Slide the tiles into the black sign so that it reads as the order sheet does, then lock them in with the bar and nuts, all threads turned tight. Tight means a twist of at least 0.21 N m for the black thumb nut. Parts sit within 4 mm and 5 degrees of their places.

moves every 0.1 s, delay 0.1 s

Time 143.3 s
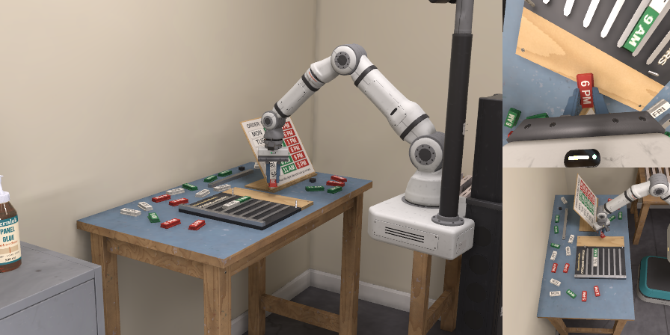C514 R516657814501600500401501513023e578541772

R464516487500534501500
R481519493499525501500
R494515498500515501500
R499507500500507501500
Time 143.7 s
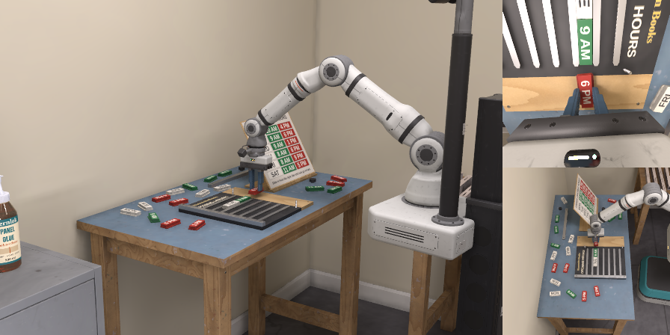C514 R504664809500600500417500555023e568551771

hold
hold
hold
R500503499501500499500
R499506498
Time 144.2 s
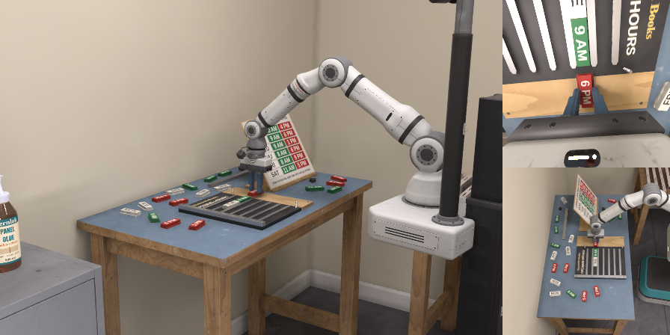C514 R504664809500600500418500557023e568551771

R499507498501500499500
R498505498
R498502496
R496502493
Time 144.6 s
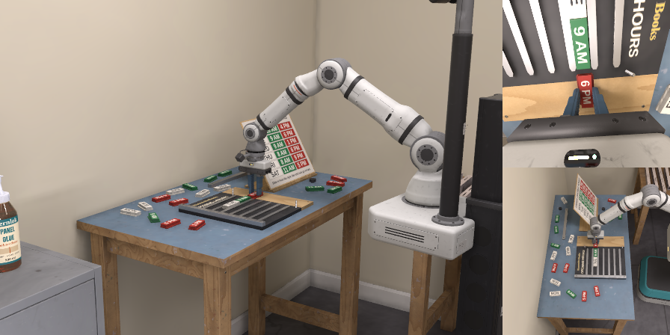C514 R503667808501600501418500557023e567553771

R495502491
R493502489
R491502486
R489501483499500500500
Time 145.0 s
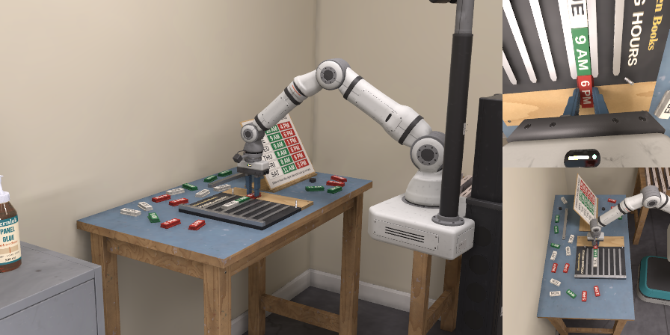C514 R500667804501600501418500557023e565553768

R488501481
R488500481
R488500480
R488500481
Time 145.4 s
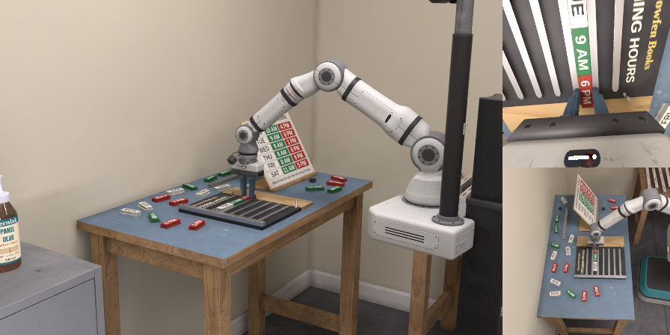C514 R495667797501600501418501557023e563554764

R490500484
R492500488
R496500493
hold
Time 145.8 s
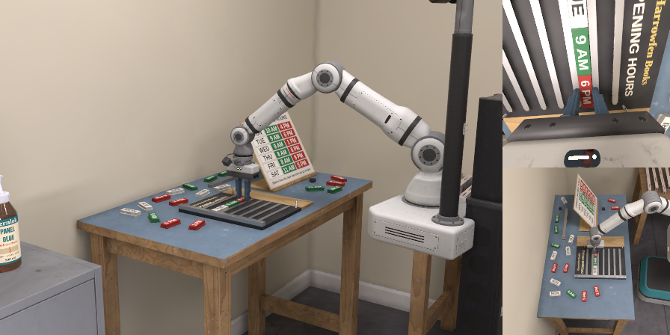C514 R492667792502600501418501557023e561554762

R499500497499500501500
hold
hold
R499500497499500500510
R498500497499500500506
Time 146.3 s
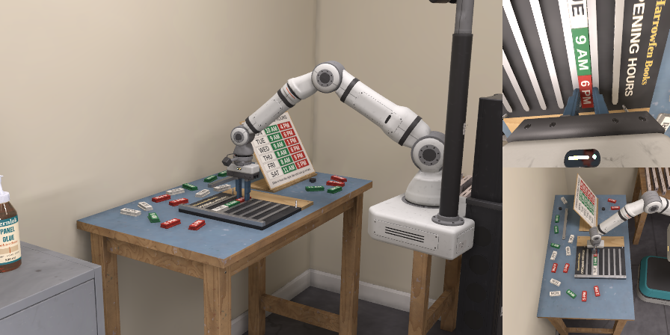C514 R492667792501600501418501557023e561554762

hold
hold
R501495501
R501488501
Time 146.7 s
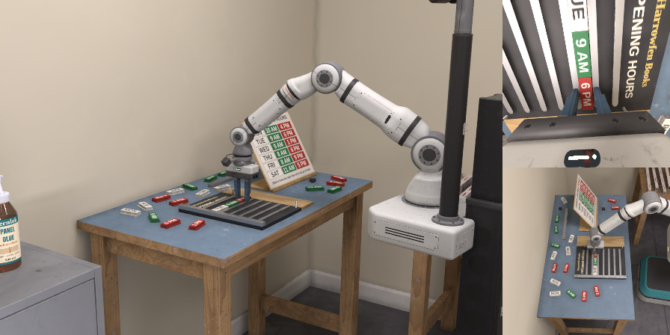C514 R492667791501600500418501557029e561555762

R496481493
R488479481
R478483467
R472489458
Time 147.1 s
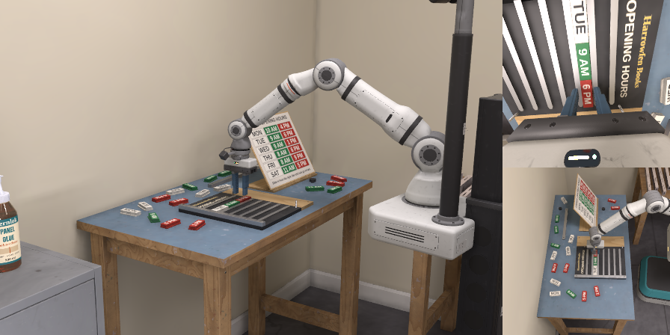C514 R487659785501600500418501557029e561552758

R472494457
R475496462
R481498471
R487498479
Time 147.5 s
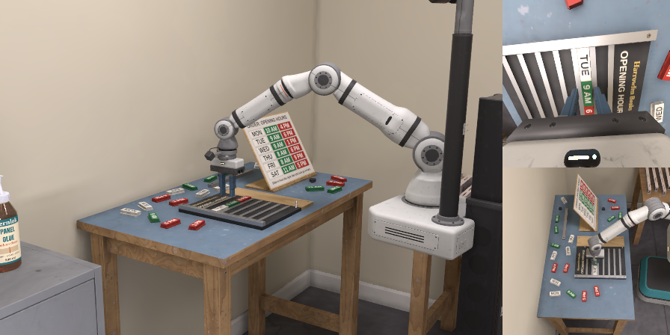C514 R478657771501600500418501557029e557555751

R493499488
R497499494
hold
hold
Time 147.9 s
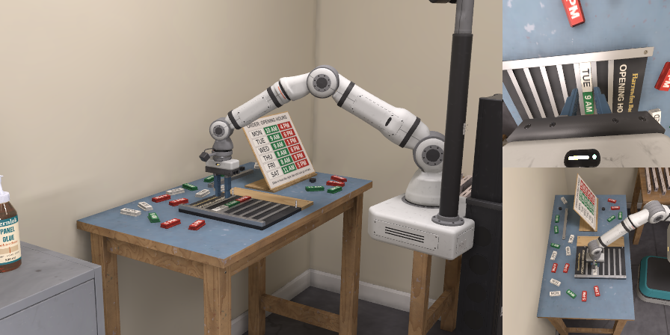C514 R475657767501600500418501557029e555557748

hold
R500498501
R500492501e500491501
R500485500e500484500
R500483500e500482500
R501490500
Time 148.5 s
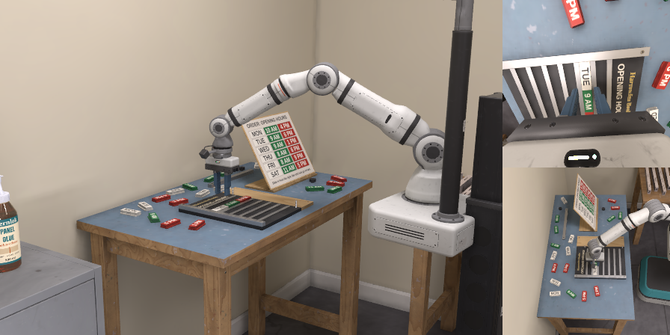C514 R474653767501600500418501557029e555553748

hold
hold
hold
hold
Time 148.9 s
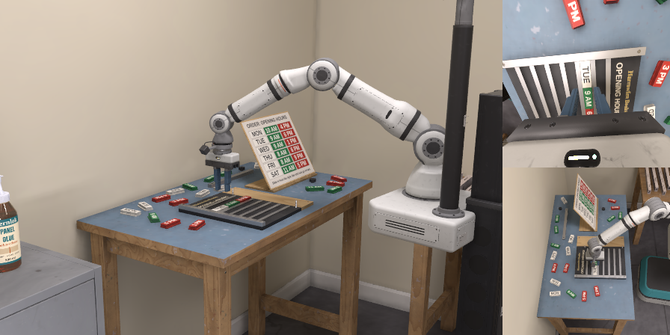C514 R475651767501600500418501557029e555551748

hold
B502500498
B509500493
B517500485
B526499475
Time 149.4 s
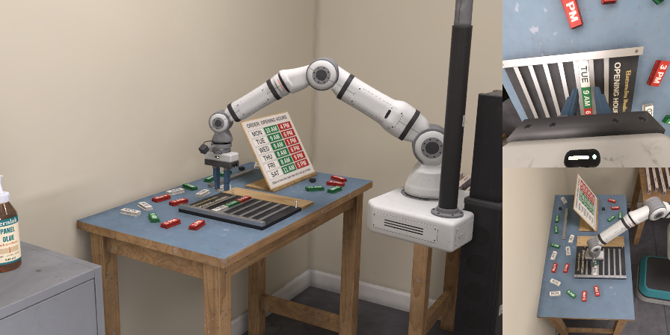C514 R473651770501600500418501557029e553551751

B533499466
R500500501 B539498460
B543497455
R500501501 B546496453
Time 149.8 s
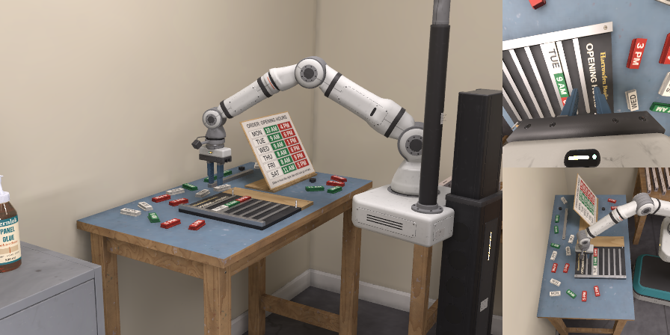C514 R466651794501600500423501563029e544551769

R500500501 B546495452
B544494456
B540493464
B534491475
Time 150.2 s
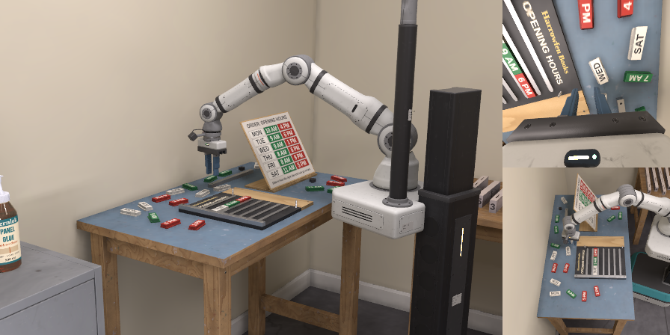C514 R463651826501600500431501572029e539551788

B526490488
R500499496 B519489501
B511487508
hold
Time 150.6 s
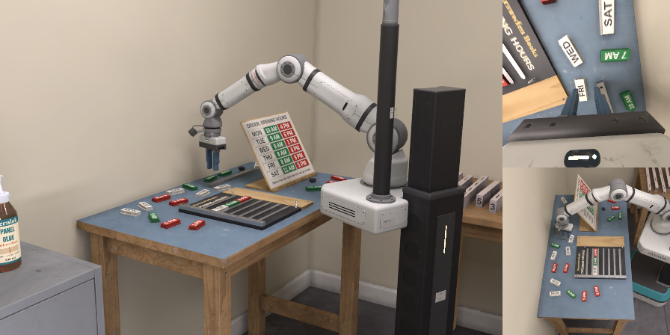C514 R462651842501600499435501576029e535551803

hold
hold
hold
hold
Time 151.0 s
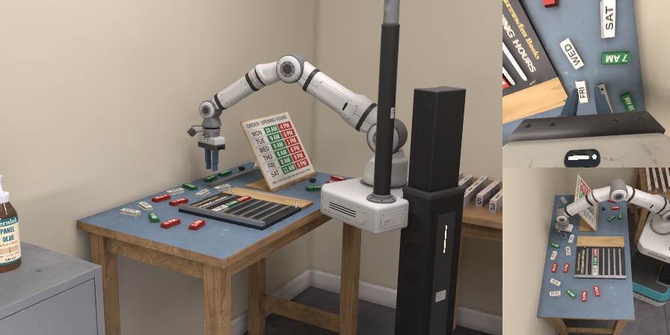C514 R462651840501600500434501576029e535551802

hold
hold
hold
R506505502500499500511 B500500500
